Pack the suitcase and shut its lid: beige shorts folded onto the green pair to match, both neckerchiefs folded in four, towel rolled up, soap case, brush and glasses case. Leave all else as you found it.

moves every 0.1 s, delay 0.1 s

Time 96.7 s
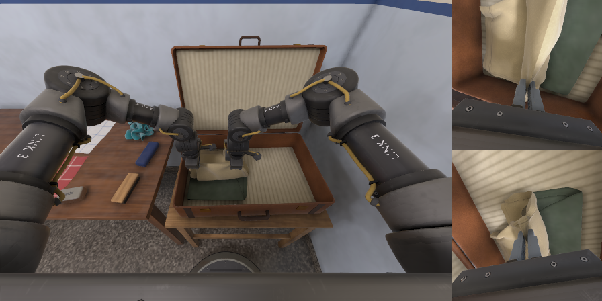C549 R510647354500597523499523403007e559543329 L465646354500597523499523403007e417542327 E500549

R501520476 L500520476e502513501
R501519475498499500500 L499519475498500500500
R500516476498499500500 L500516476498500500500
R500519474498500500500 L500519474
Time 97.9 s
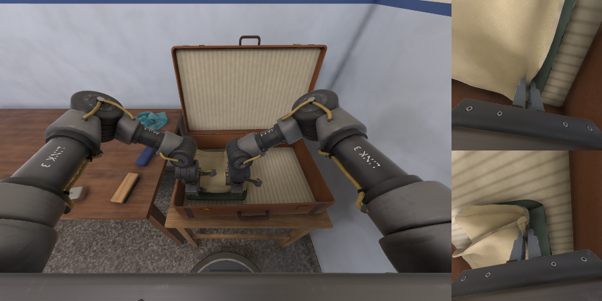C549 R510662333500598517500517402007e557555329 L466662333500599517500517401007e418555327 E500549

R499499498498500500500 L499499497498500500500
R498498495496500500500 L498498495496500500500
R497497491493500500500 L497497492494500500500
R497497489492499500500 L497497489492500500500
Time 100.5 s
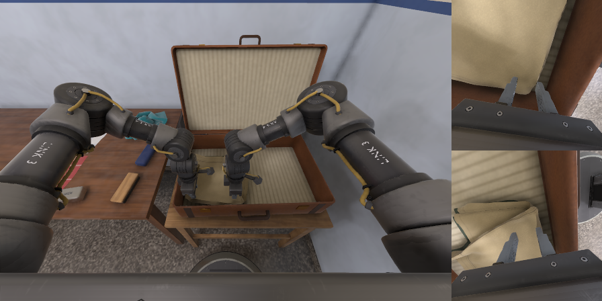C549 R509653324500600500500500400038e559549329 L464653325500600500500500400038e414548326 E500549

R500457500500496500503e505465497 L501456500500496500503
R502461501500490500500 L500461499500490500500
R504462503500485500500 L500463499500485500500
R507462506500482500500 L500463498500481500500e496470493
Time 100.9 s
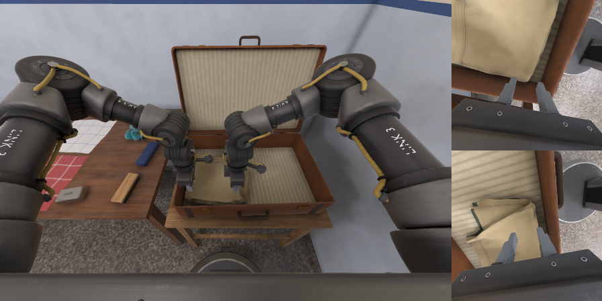C549 R509636325500600500506500400041e561534329 L464635325500600500506500400041e412535325 E500549

R511464508500481499500 L500464498499481501500
R514465511500480500500 L500465497499481500500
R516466513500480500503 L500466496500481500500
R519467515500481500500 L500467495500480500500
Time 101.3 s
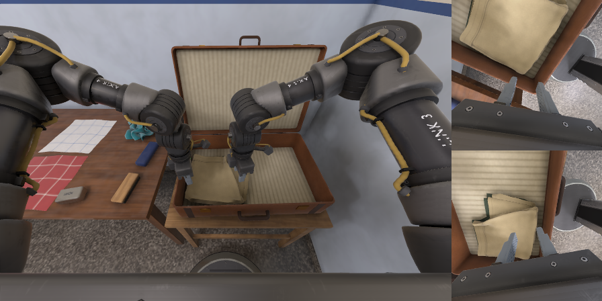C549 R513621328500600500532501405041e567522326 L464621324500600500532500405041e410523322 E500549

R521468517500481500500e520473488 L500468495500481500503
R525470520500481500500 L500470494499481500500
R527472521500481500500 L500472493499481500500
R530473523500481499500 L500474493500481500500
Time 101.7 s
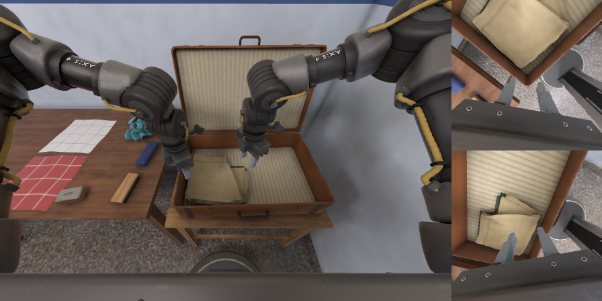C549 R521608335499600500556501417044e576511321 L464608322500600500556500417044e408514318 E500549

R532475525500481499500 L500475493500481500500e498479489
R534477527500480500500 L499477492500481501500
R534480527500481500500 L500479492499481500500
R529484523500485500500 L500485493499485500500
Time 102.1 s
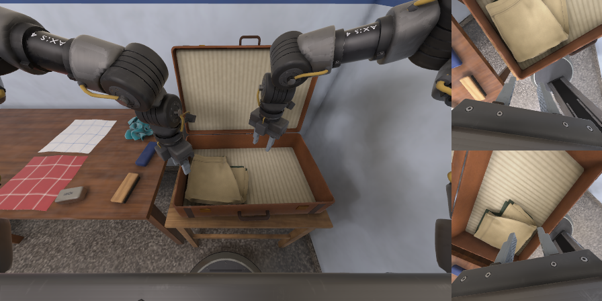C549 R534598345500600500576500436044e585505316 L464597319500600501576500435044e407506314 E500549

R522490517501489499500 L499490495500489500500
R512495510501493499500 L499495497500494500500
hold
R500499500500500500500
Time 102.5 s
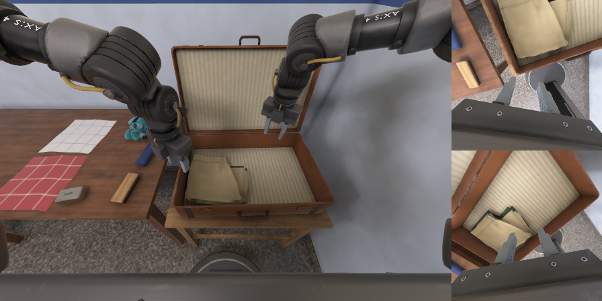C549 R543593352500600500586500449044e589502314 L464593316500600500586500449044e405503311 E500549

R500500500
hold
R501500500 B500500502
B500500506
L500500500 B500500513
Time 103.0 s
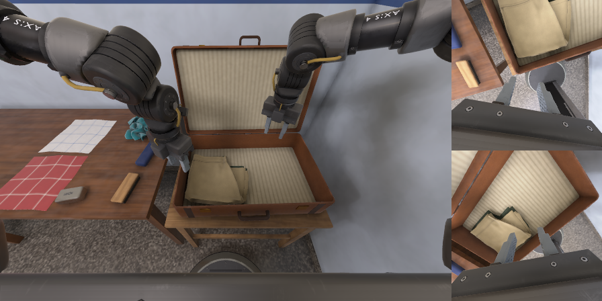C549 R543593352500600500586500450044e589502314 L464593316500600500586500449044e405503311 E500549

L500500500 B500500520
R498500500 L499500500 B500500528
B500500534
B500500540
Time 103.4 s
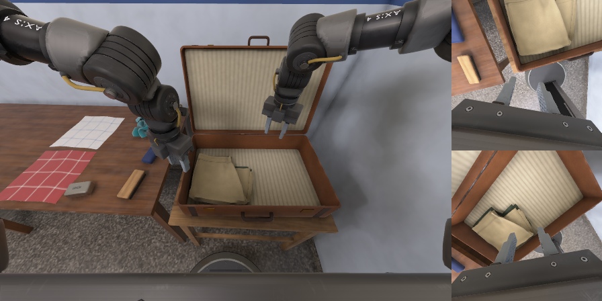C549 R543593352500600500586500449044e589502314 L464593316500600500586500449044e405503311 E500549

B500500545
B500500552
R499500500 L499500499 B500500557
B500500562
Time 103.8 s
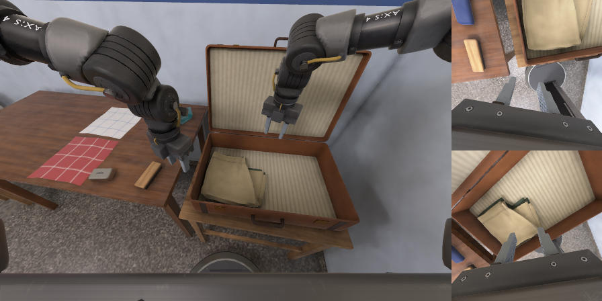C549 R543593352500600500586500449044e588502314 L464593316500600500586500449044e405503311 E500549

B500500567
R499499500 B500500572
B500500575
B500500580
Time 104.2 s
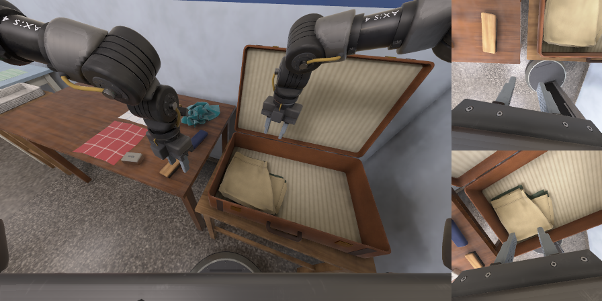C549 R543593352500600500586500449044e588502314 L464593316500600500586500449044e405503311 E500549

B500500582
B500500584
B500500586
B500500587
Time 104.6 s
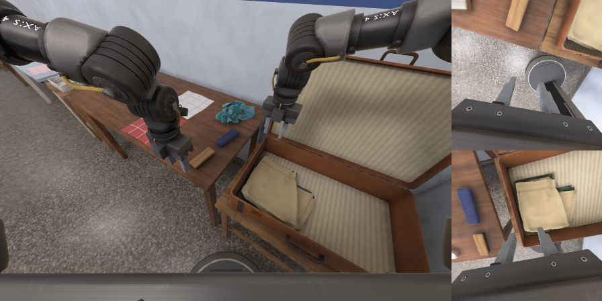C549 R543593352500600500586500449044e588502314 L463593316500600500586500449044e405503311 E500549

B500500589
B500500589
B500500589
B500500588
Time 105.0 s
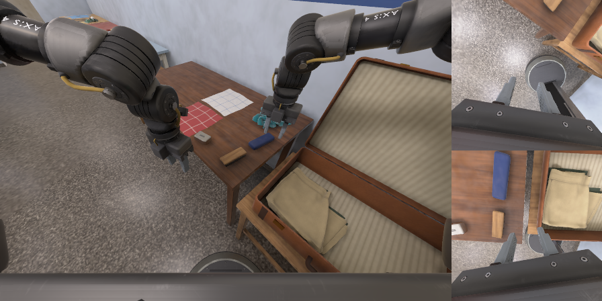C549 R543593352500600500586500449044e588502314 L464593316500600500586500449044e405503311 E500549

B500500586
B500500584
B500500582
B500500579
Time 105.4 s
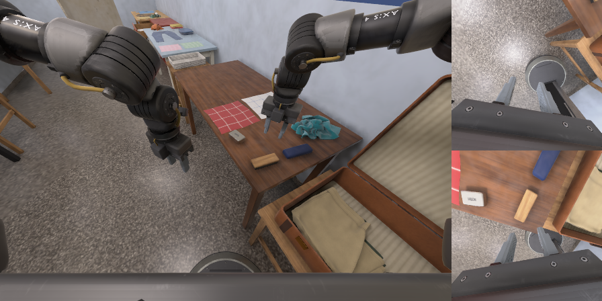C549 R543593352500600500586500449044e588502314 L464593316500600500586500449044e405503311 E500549

B500500575
B500500571
B500500567
B500500562
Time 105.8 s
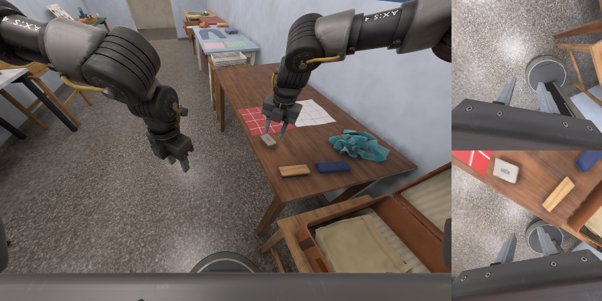C549 R543593352500600500586500449044e588502314 L464593316500600500586500449044e405503311 E500549

B500500558
B500500552
B500500546
R501500499 B500500539
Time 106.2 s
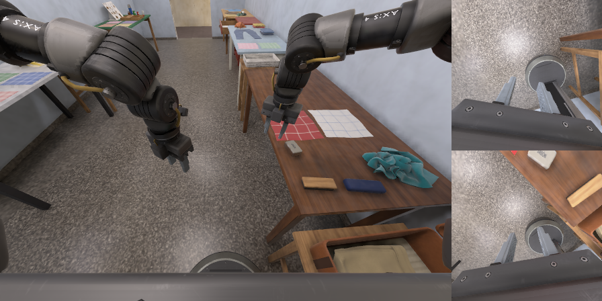C549 R543593352500600500586500449044e588502314 L464593316500600500586500449044e405503311 E500549

B500500533
B500500527
R501500500 L501500500 B500500520
B500500513
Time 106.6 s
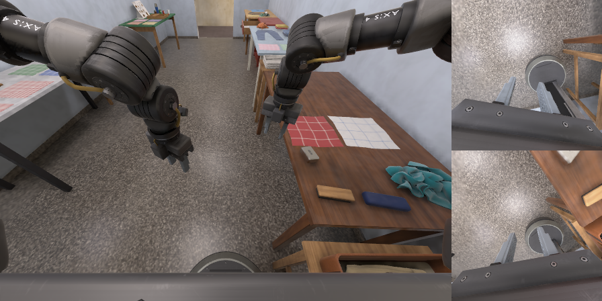C549 R543593352500600500586500449044e589502314 L464593316500600500586500449044e405503311 E500549

R502500500
L501499500
hold
hold
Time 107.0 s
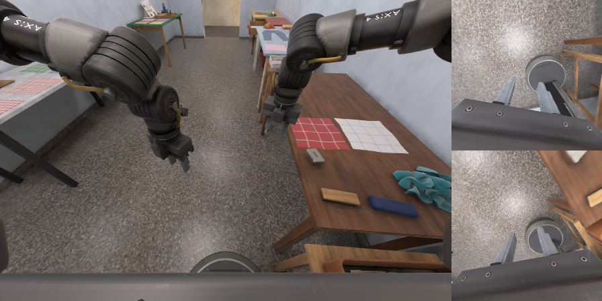C549 R544593352500600500586500449044e589502314 L464593316500600500586500449044e406503311 E500549

hold
hold
B503500499
B509500497
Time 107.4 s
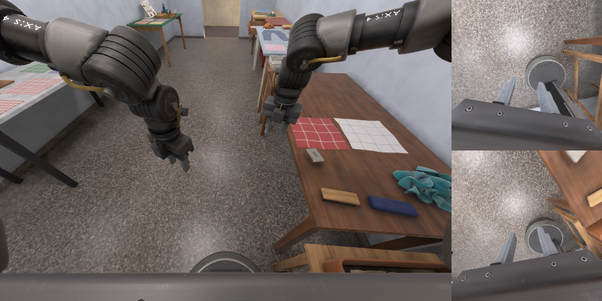C549 R544593352500600500586500449044e589502314 L464593316500600500586500449044e406503311 E500549

B517500495
B525500492
B533500490
B540499487
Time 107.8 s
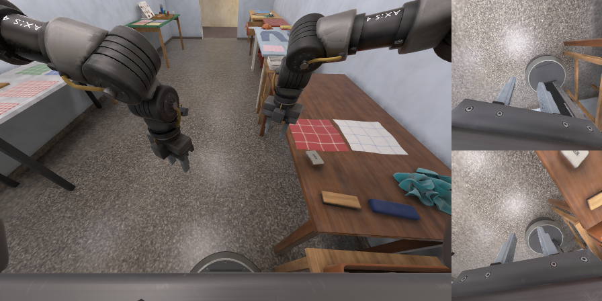C549 R544593353500600500586500449044e589502315 L464592317500600500586500449044e406503312 E500549

B547499485
B553499483
B558499483
B562499480
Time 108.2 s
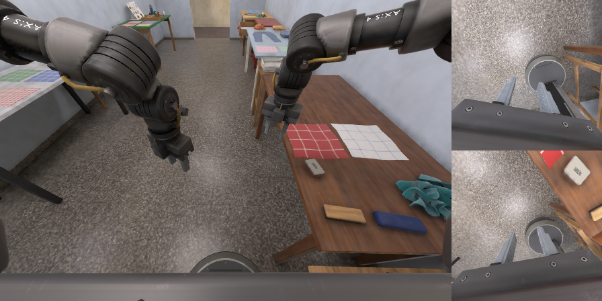C549 R543593353500600500586500449044e589502315 L464592317500600500586500449044e405503312 E500549

R501500500 B568499479
L501500501 B571499478
B573498476
B574498476
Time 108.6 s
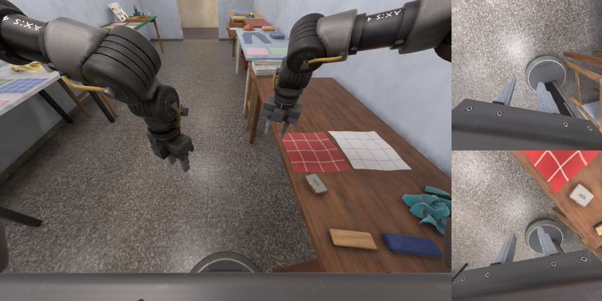C549 R544593352500600500586500449044e589502314 L464592317500600500586500449044e406503312 E500549

B574498477
B576498478
B574498477
B572499479
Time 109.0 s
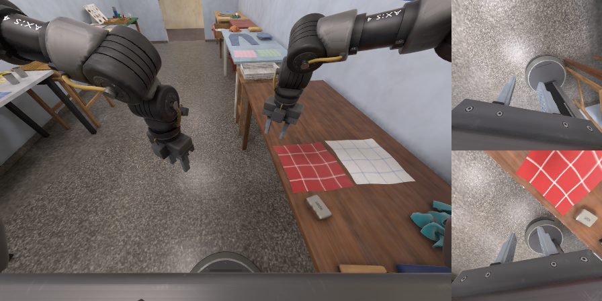C549 R544593352500600500586500449044e589502314 L464592317500600500586500449044e406503312 E500549

B568499479
B564499479
B560499480
B555499483
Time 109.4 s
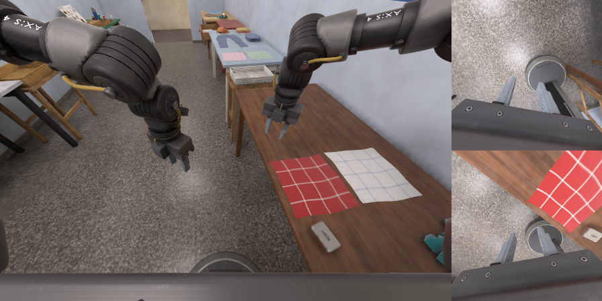C549 R544593352500600500586500449044e589502314 L464593316500600500586500449044e406503311 E500549

R499500499 B549499484
B543499486
B536499489
R500498498 B528499492
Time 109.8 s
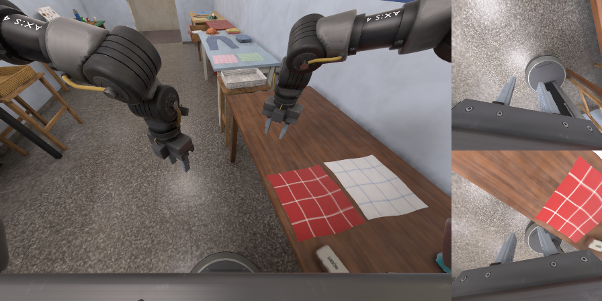C549 R544593352500600500586500449044e589502313 L464593316500600500586500449044e406503311 E500549

B521500495
B513500497
hold
B501500491
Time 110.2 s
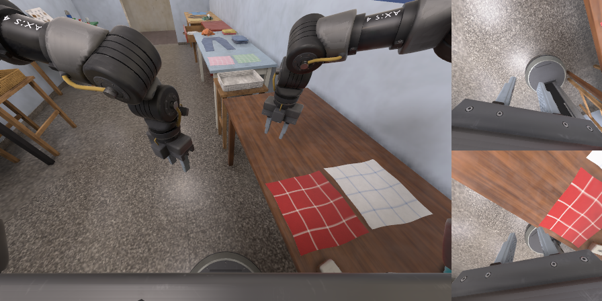C549 R543593352500600500586500449044e589502313 L464593316500600500586500449044e406503311 E500549

B499500480
B499500465
R503501501 B500500453
B500500443
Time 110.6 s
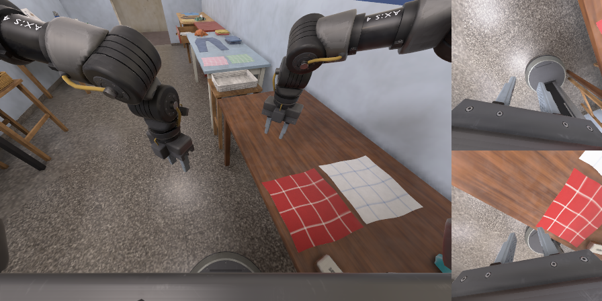C549 R544593352500600500586500449044e589502314 L464592316500600500586500449044e406503312 E500549

R502500500 B500500435
L501500499 B500500429
B500500423
R501500499 L501500500 B500500420
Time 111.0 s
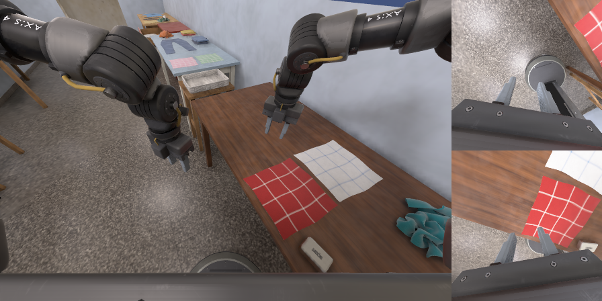C549 R544593352500600500586500449044e589502314 L464593316500600500586500449044e406503311 E500549

B500500421
B500500423
B500500428
B500500436
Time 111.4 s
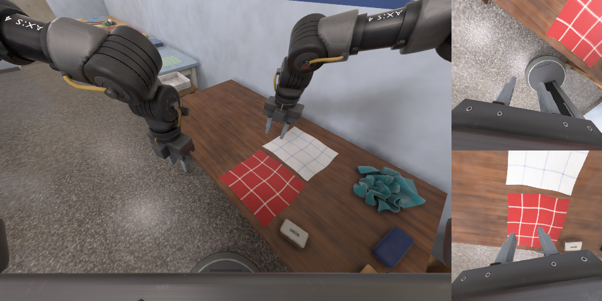C549 R544593352500600500586500449044e589502314 L464593316500600500586500449044e406503311 E500549

B500500445
R498500500 B500500456
B500500468
L498500499 B500500481
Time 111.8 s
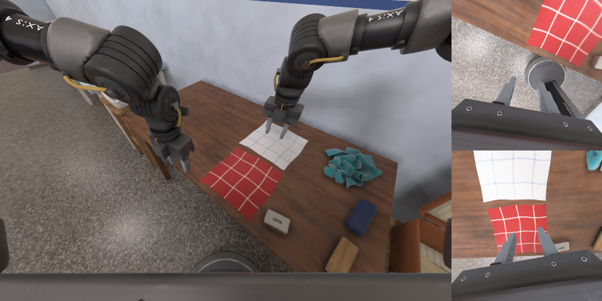C549 R544593352500600500586500449044e589502314 L464593317500600500586500449044e406503312 E500549

R498499500
hold
hold
hold
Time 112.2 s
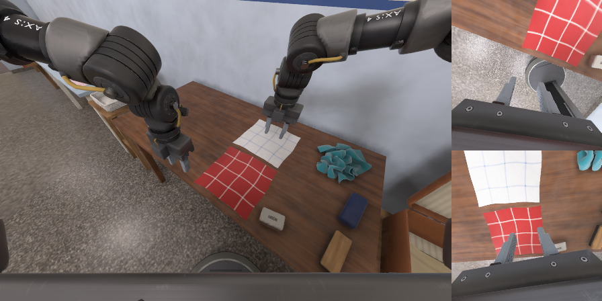C549 R544593352500600500586500450044e589502314 L464593316500600500586500449044e406503312 E500549

hold
hold
E492500
E481500
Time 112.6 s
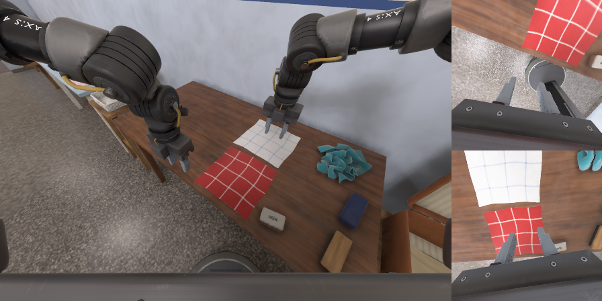C549 R544593352500600500586500449044e589502314 L464593316500600500586500449044e405503312 E500549

E474500
E479500
hold
hold
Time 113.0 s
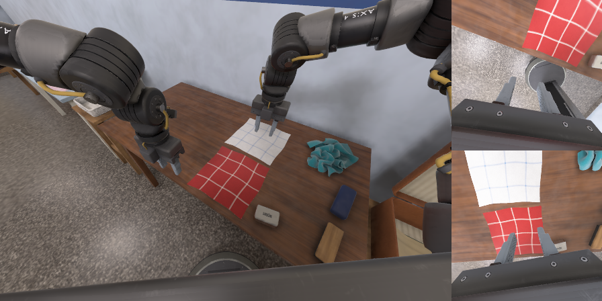C549 R533593355500600500590500457044e582502321 L457593313500600500590500457044e399503303 E495549

hold
hold
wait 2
R496503502 L510503502500501500500
R492508505500501500500 L522508505
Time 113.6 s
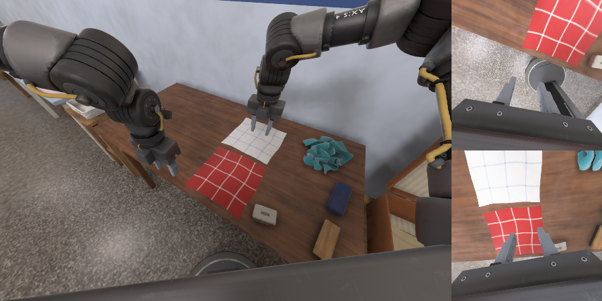C549 R531593356500600500591500458044e580502322 L455593312500600500591500458044e398503302 E494549

R487514508500503500500 L535514508500502500500
R485519511500504500500 L542519510500503500500
R484523511500503500500 L543523509500504500500
R486525510500503500500 L539525508500504500500e542516517
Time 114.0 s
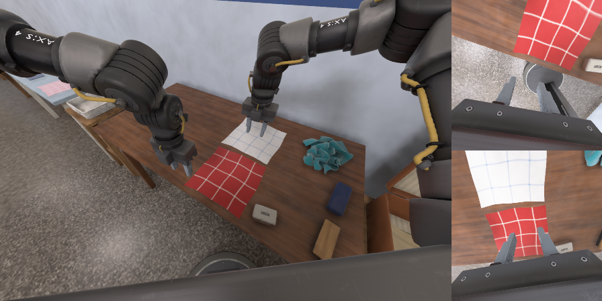C549 R527598359500600500589500455044e575506325 L468598315500600500590500456044e410507309 E494549

R487527508500503500500 L533527505500503500500
R488528507500504500500 L529528504501503500500
R491530506501504500500 L523530502501503499500
R492532506501503500500 L517532501500503499500
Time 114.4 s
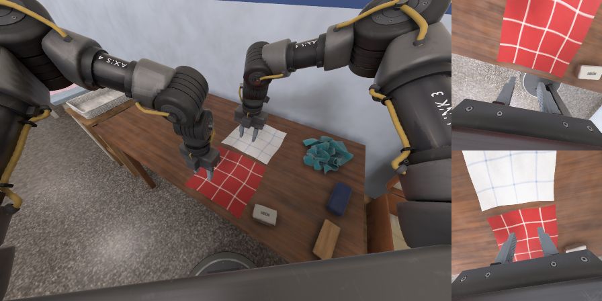C549 R521608362500600499587500451044e568515330 L482608318499600500587501451044e426514315 E494549

R494534505500502500500 L511534498
R495535504 L507535497500501500500
R497539502e493525507 L505539496e512527507
R498541502e493526506 L503541495
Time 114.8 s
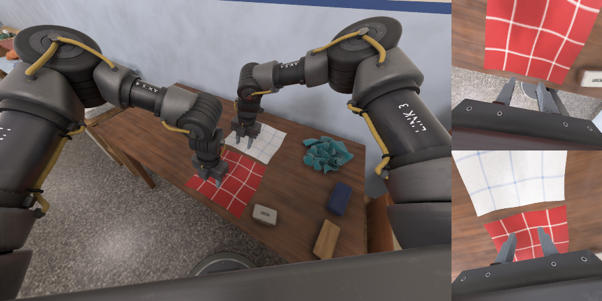C549 R518622364500600499586499448044e564525333 L487622318500600499586500449044e433525319 E494549

R499535501e495522504 L501535495
R499526501 L499526496
R499514500 L499514498
hold
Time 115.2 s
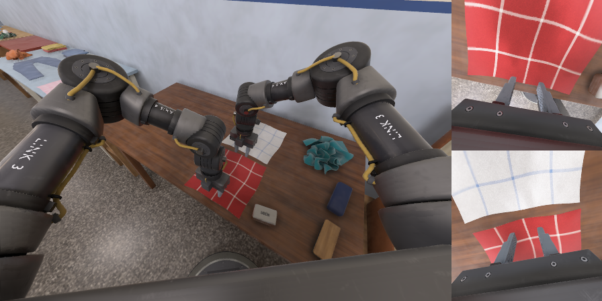C549 R518636365500600499586499449044e561534335 L488636316499600499586500449044e436535321 E494549

hold
hold
hold
R500502501 L499502500
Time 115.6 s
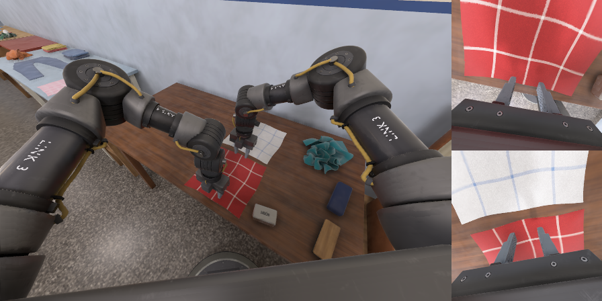C549 R518637365500600500586500449044e561535335 L488637316500600500586500449044e436537321 E494549

R500505501 L499505501
R499509501 L499509501
R499511501e501514502 L499511501
R499513501 L499512501
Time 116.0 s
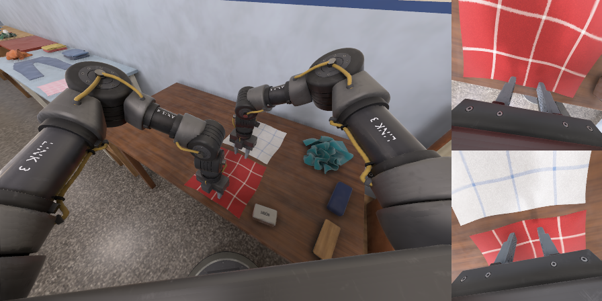C549 R518639365500600500586500449044e561536335 L487639316500600500586500449044e436538322 E494549

R500512500 L500512501
R500510500 L500510500
R500507500 L500507499
L500504499
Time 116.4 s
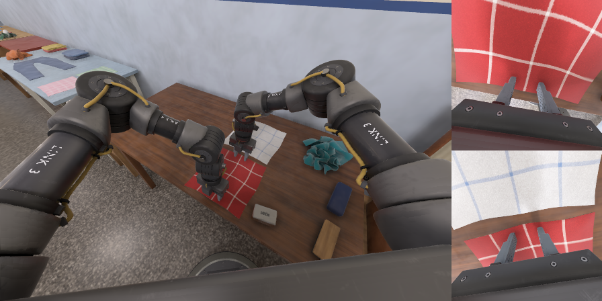C549 R517644366500600500586500449044e560542336 L487644316500600499586500449044e436542322 E494549

R500502499
hold
hold
R500502500500500500495 L500502500500500500494
hold
